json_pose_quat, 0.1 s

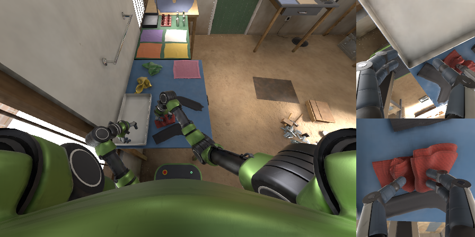R 486 95 802, 5 -12 -99, 38 -92 13, 38, tips 0 -27 145, 12 28 147, -12 27 147. L 342 285 882, 13 -8 -99, 84 -51 15, 66, tips 0 42 146, 12 -41 147, -12 -41 147. Base. Head 0 63. Camera 95 1 1575, 45 0 -89, 0 -100 0
{"right": {"position": [0.486, 0.095, 0.802], "rotation": [0.063, 0.979, 0.193, 0.012], "gripper": 0.038, "thumb": [0.000, -0.027, 0.145], "index": [0.012, 0.028, 0.147], "middle": [-0.012, 0.027, 0.147]}, "left": {"position": [0.342, 0.285, 0.882], "rotation": [0.066, 0.869, 0.489, 0.040], "gripper": 0.066, "thumb": [0.000, 0.042, 0.146], "index": [0.012, -0.041, 0.147], "middle": [-0.012, -0.041, 0.147]}, "base": [0.000, 0.000, 0.000], "head": [0.001, 1.101]}

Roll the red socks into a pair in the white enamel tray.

{"right": {"position": [0.488, 0.092, 0.812], "rotation": [0.003, 0.981, 0.193, -0.003], "index": [0.012, 0.027, 0.147]}, "head": [0.003, 1.100]}
